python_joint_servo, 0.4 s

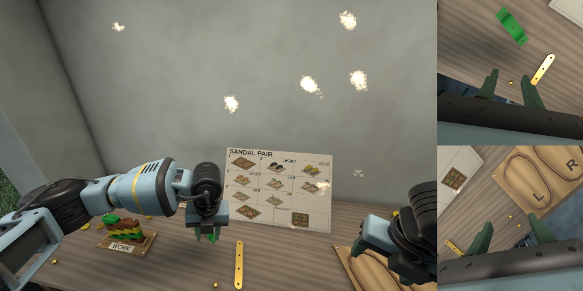R joints 135 64 -105 131 -96 88 97, 425 -299 180, 23 -13 -96, -52 -85 0, 66. L joints 106 28 -82 106 -98 97 90, 463 93 119, 3 3 -100, 22 -98 -2, 42. Torso joints 426. Base. Camera 194 15 547, 89 15 -43, 16 -99 0
right.servo_j([2.363, 1.114, -1.840, 2.280, -1.679, 1.541, 1.698])
right.gripper.move(0.066)
left.servo_j([1.850, 0.482, -1.431, 1.857, -1.712, 1.695, 1.575])
left.gripper.move(0.042)
torso.move(0.426)
base.move(0.000, 0.000, 0.000)

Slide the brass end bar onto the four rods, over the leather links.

right.servo_j([2.362, 1.114, -1.840, 2.281, -1.680, 1.541, 1.699])
left.servo_j([1.825, 0.251, -1.495, 1.675, -1.738, 1.633, 1.397])
